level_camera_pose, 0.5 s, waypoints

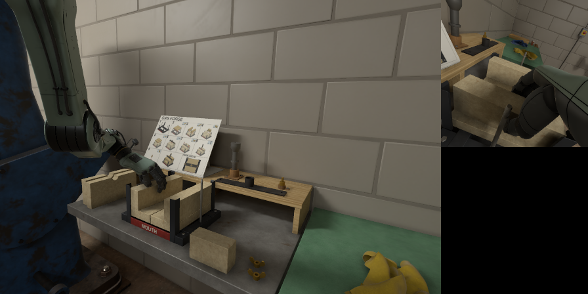R -248 323 849, 33 93 18, 82 -19 -54, 45, tips 20 23 149, 31 88 150, 8 86 150, -14 51 67. Base. Camera 1222, 1 17 98, 100 -4 0
R438581462533593518582481446045t500500500i500500500m500500500r500500500 B500500500

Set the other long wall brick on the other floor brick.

R435581465532593520585482450030t504531492i498485497m500488497r500500501
